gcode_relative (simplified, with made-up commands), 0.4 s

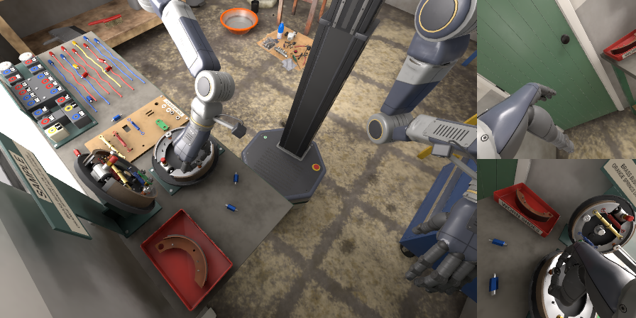R 520 -121 67, -8 0 -100, 99 -14 -8, 6, tips 18 32 107, 18 61 107, 6 45 63, -10 42 57, -22 41 52. L 443 404 163, 29 0 -96, -96 0 -29, 96, tips 15 12 123, 21 -106 124, 4 -106 125, -13 -107 122, -28 -104 102. Base. Camera 700 138 640, -40 -27 -88, -59 81 2

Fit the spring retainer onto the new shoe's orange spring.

T1 G91 G1 X0.2 Y-0.5 Z-4.3 A0.0 B0.0 C0.0 S0.0
T1 M100 (index) -0.3 1.0 1.0
